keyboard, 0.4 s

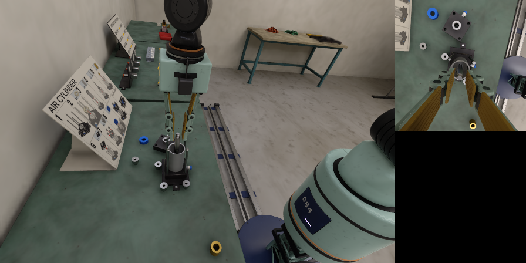R -12 389 448, -1 100 0, 99 1 15, 27. Camera 1433, 8 64 76, 99 -12 0

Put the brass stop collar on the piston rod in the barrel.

> d23 r22 s45
